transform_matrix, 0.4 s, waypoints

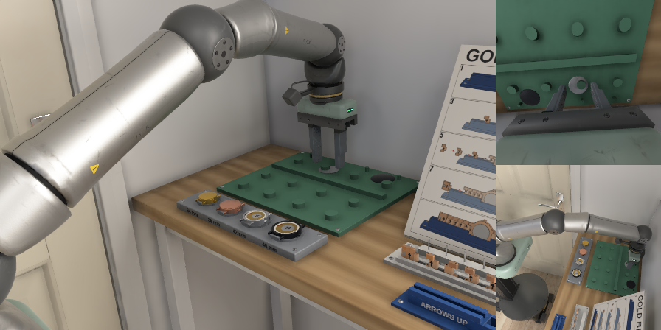R 733 105 25, 0 0 -100, -1 100 0, 48. Camera -36 -548 404, 61 71 -35, 73 -67 -9
matrix: -1.000 -0.008 -0.002 0.733 -0.008 1.000 -0.002 0.105 0.002 -0.002 -1.000 0.025; gripper: 0.048

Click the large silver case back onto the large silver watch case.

matrix: -1.000 0.002 0.000 0.733 0.002 1.000 -0.002 0.105 0.000 -0.002 -1.000 0.012
